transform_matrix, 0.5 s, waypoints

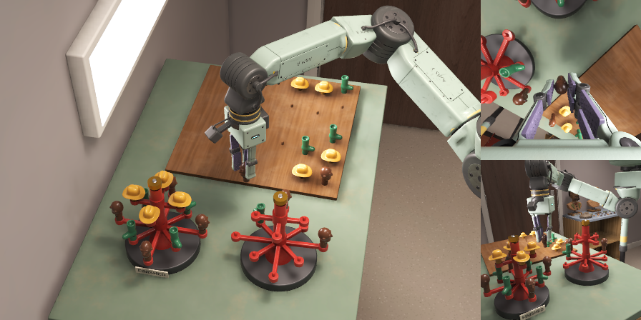R 723 134 134, -1 0 -100, 76 -65 0, 24. Base. Camera 300 1208 1320, 26 -65 -71, -93 -36 -2
matrix: 0.652 0.759 -0.007 0.723 0.759 -0.652 -0.004 0.134 -0.008 -0.002 -1.000 0.134; gripper: 0.024
base: 0.000 0.000 0.000

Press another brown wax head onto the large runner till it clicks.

matrix: 0.974 0.226 -0.002 0.705 0.226 -0.974 0.004 0.254 -0.001 -0.005 -1.000 0.138; gripper: 0.000
